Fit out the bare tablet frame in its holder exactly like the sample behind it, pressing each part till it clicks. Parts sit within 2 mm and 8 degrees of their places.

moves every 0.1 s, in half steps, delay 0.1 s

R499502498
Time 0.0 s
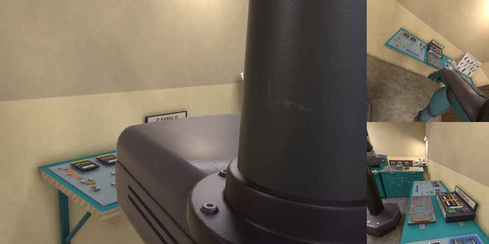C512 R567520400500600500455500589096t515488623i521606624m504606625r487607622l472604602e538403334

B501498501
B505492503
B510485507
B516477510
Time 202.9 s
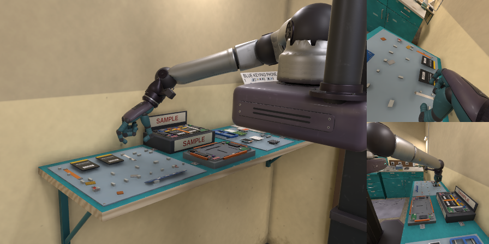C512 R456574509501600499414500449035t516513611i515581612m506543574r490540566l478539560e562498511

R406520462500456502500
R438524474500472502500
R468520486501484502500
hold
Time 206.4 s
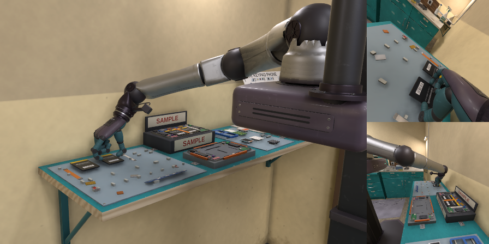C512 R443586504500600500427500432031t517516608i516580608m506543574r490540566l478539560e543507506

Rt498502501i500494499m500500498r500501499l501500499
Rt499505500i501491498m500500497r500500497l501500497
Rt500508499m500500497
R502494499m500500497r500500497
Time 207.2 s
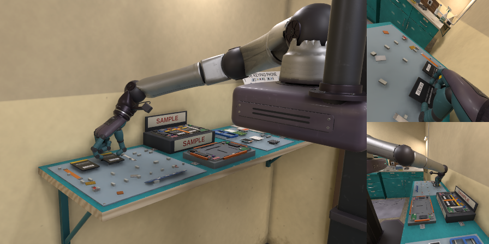C512 R443584504500600500427500432032t516514609i516578608m506544568r490540561l479540555e543506506

R500472498
R500478500m500500497r500501498l500500498
hold
hold
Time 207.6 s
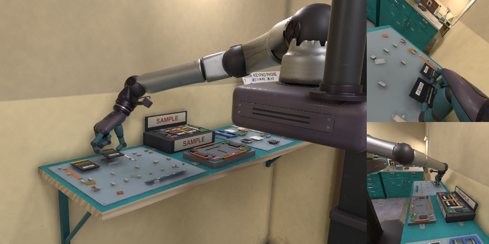C512 R443580504500600500427500432032t516514609i516578608m506544566r491540558l479540553e544505507

R502498499m500501498r499501499l500501499
hold
hold
R516492502t501508498r500501499l500501499
R534488504
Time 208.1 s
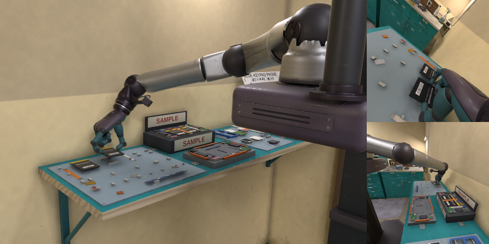C512 R443580504500600500427500432032t516514609i516578608m506545563r490542557l478541551e544505507

R567484510
R595486515e592490519
R621490519e615492516
R637494521e625496510
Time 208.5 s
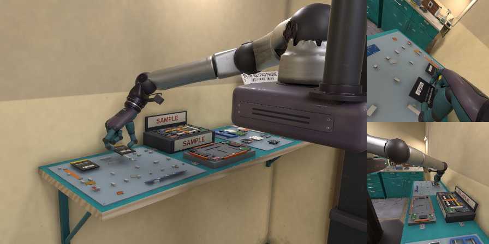C512 R457578506500600500427500432032t516514609i516578608m506545563r490542556l478542551e558502510

R645496521e633492502
R647498522498502500500e633492494
R647498522e627492486
R647498522e627494476
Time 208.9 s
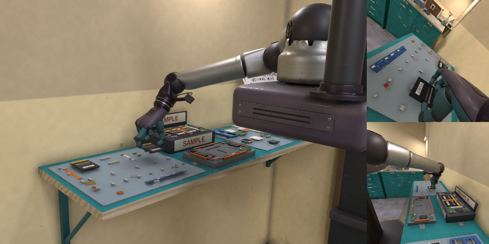C512 R478577510499600500426500432032t516514609i516578608m506545563r490542556l478542551e576501510

R646498519500500498500e623492469
R645500521e619494461
R645502521e612494455
R643504521e605494452
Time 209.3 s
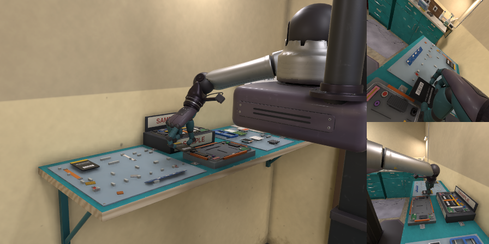C512 R506577515500600500426500433032t516514609i516578608m506545563r490542556l478542551e602500504

R633504518e592496451
R615506516
R586510511
R556512506
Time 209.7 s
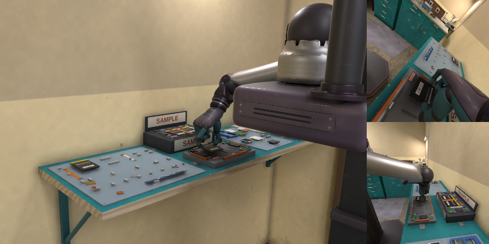C512 R527578518500600500426500433032t516514609i516578608m506545563r490542556l478542551e616500496

R530510503
hold
R502500499500502500500
hold
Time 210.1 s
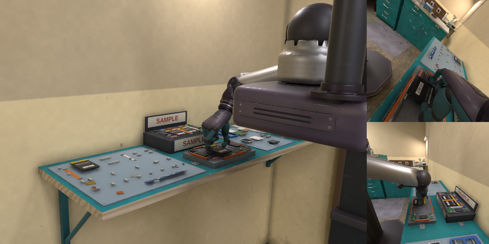C512 R531580519500600500426500433032t516514609i516578608m506545563r490542556l478542551e618500494

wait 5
R499500496
hold
hold
hold
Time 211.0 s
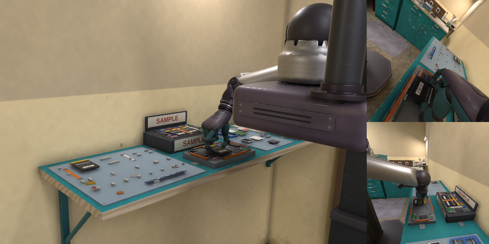C512 R530580518500600500425500433032t516514609i516578608m506545563r490542556l478542551e618500494

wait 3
R498502500500496498500
R498508500500494498500
R498510500
R499510498
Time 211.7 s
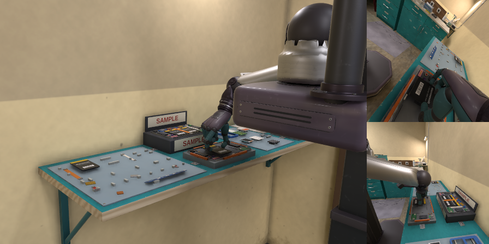C512 R530581518501600500427500432032t516514609i516578608m506545563r490542556l478542551e617500495

hold
hold
R500500498
hold
hold
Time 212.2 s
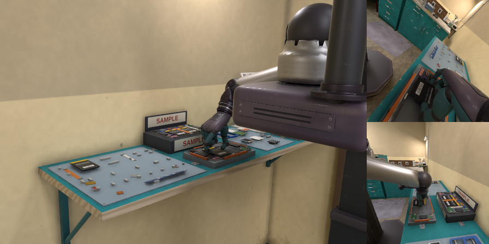C512 R530582518501600500427501431032t516514609i516578608m506545563r490542556l478542551e617501495

R500496498t500504499i500497499
Rt499500500i500499500
R500492498t500498503i500502504
R500490498t500497504i500503504
R500486498i500503504m500500502r500499502l500499501
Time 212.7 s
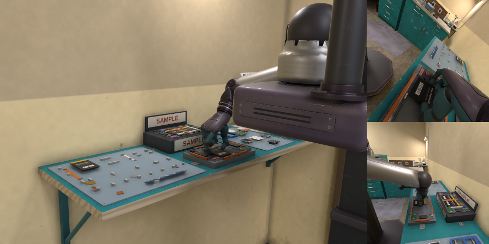C512 R530582519501600500427501431034t516513610i516579611m506545563r490542556l478542551e617500495

R501484496t499499502i499502502m500499506r500497503
R500476498t499500500r500499506l501498505e505496497
R500470498m500500506r500499504l501499504e505494497
R500474498m500500506r500500503e505494497
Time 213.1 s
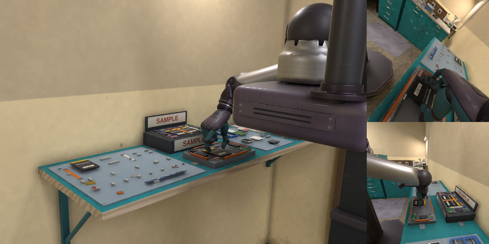C512 R530579518501600500427501431036t515512613i515582614m506544568r490540560l479540554e618499495

Rr500500502l500500502e502490500
Rm500500503r500500502
Rr500500502l500500502
Rm500500501r500500502l500500502
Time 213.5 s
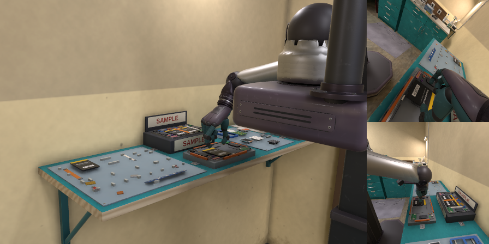C512 R530576518501600500427501431036t515512612i515582614m506544573r490540563l478540557e618498495

Rr500500502
R499500498500502500500t501505494i501495494r500500502l500499502
R499500498500508500500
R499504498500518502500i501496495
R501510496500530502500t500500499i500501500
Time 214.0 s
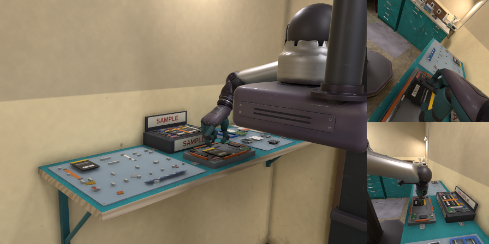C512 R530576518501600500426500433029t516516607i516577608m506544574r490540566l478539559e619498495

R501518496500538502500t500506499i501494498m500500499r500500499l501501499
R501520496500542500500t500501500i500499500m501500500r500501500l501500500e529506476
R500520498500538500500t500507499i501493498m500500499r500500499l501500499e524508479
R500516498502528500500t500498500i500502500m500500501r500500501l500500501
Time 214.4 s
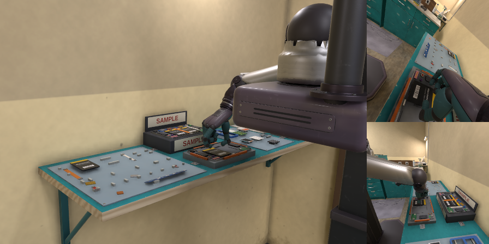C512 R530579518500600499413500451024t516520606i516574607m506544574r490540566l479539559e623499491

R500512498502518500500i500502500
hold
hold
hold
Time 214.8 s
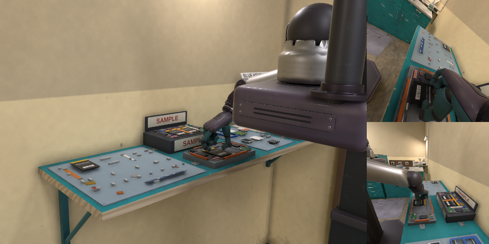C512 R530581518500600500408500460027t516518606i516576607m506544575r490540566l479539560e624499490

R500504498
R500506498
R500508498
R500506498
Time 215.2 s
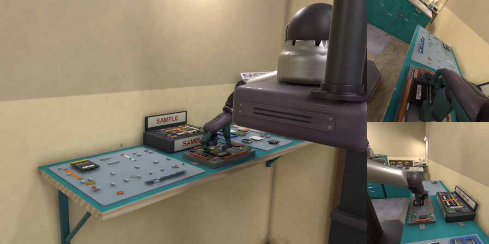C512 R530582518500600500408500460027t516518606i516576607m506544575r490540566l479539560e624499490

R501506496
R501506496
R501512496
R500518498
R500528498i499500501
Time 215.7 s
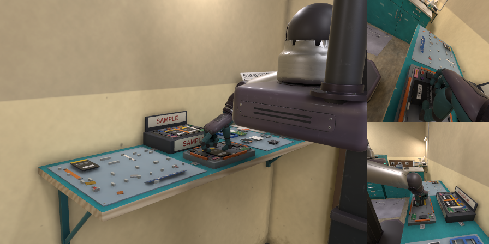C512 R530583518500600500408500460027t516518606i516576607m506544575r490540566l479539560e624500490

R501534496i499500502
R499536496t501499501
R499534498
R499520498t501500501
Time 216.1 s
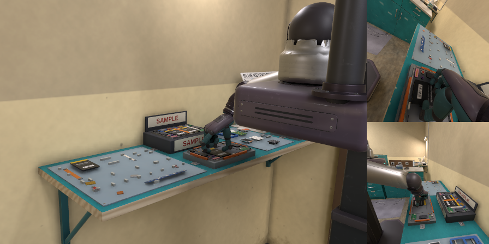C512 R530583518499600501408500461026t516519606i516577606m506544575r490540566l479539560e624500490

R499508498498498500500t501504500i501495501m500500498r500500498l500500499e500510498
R499502498498492500500t501508499i501492499m500500497r500500497l501500497e498512500
R499498498498488500500i501492499m500500497e495508503
R501478496498488500500t500505500i500496500m500500497r500500497
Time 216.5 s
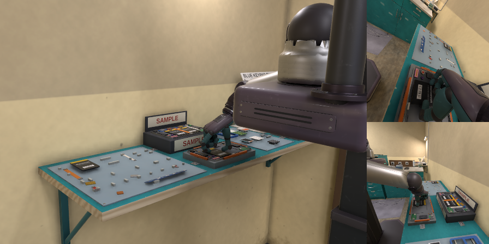C512 R530583518500600500409500458020t516522606i517571606m506544572r490540564l479539558e624500490

R501460496t500494501i499506502m500500502r500500502l500500502
R500460498m500500503l500500502
Rr500500502
Rr500500501l500500501
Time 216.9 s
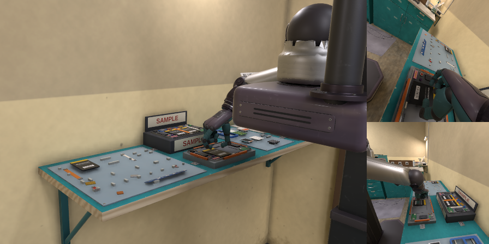C512 R530578518500600500411500455025t517519606i516575607m506543574r490540565l479539559e624497491

hold
hold
R485494494t499494504i499505504
R466488487502498500500
R433486479502494500500t499495504e462500530
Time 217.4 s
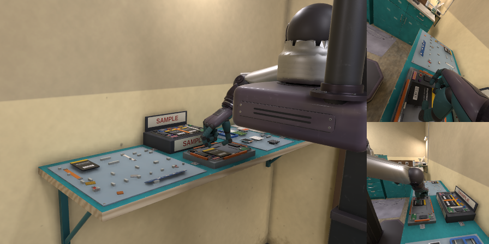C512 R530578518500600500411500455028t516517607i516577608m506544574r490540566l479539559e623497491

R404488470500492500500i500502501
R377490464500490500500
R360492459500490500500e398502561
R352494457502488500500
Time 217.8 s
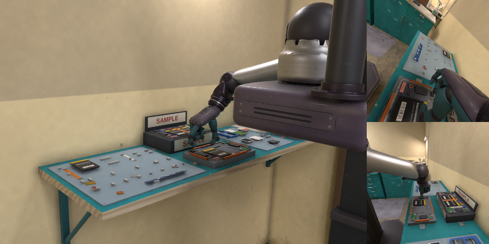C512 R513575513500600500413500450036t515512611i515581612m506544574r490540566l479539559e610496500

R350496455501488502500
R351498453500488502500e369508546
R351498453500490502500e365508537
R350498455500490500500e359514527
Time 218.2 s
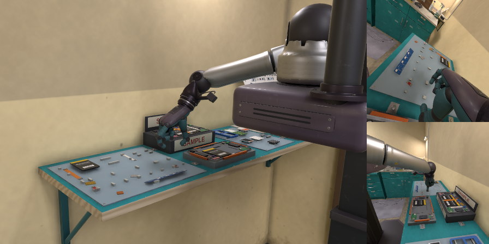C512 R487575506500600500417500444036t515512611i515581612m506544574r490540566l479539559e588497509

R349498454502488500500
R350500455501488502500
R350502455501488502500
R350502455501488502500e348518483
